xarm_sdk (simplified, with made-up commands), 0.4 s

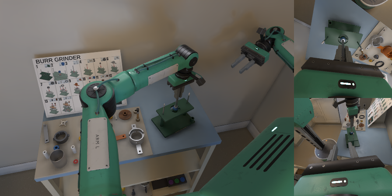R 665 -346 303, -31 82 -47, 93 36 1, 36. L 643 -80 196, 1 0 -100, -35 94 0, 9. Base. Camera 26 197 841, 69 -15 -71, -18 -98 3
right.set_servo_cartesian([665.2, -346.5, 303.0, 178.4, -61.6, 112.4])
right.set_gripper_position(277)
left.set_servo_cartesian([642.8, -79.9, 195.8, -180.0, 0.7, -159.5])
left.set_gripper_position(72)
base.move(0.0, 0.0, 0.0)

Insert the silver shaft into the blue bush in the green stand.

right.set_servo_cartesian([665.0, -346.5, 303.1, 178.4, -61.6, 112.4])
left.set_servo_cartesian([642.4, -79.7, 189.9, -180.0, 0.7, -159.5])
left.set_gripper_position(4)
base.move(0.3, -0.1, 0.0)
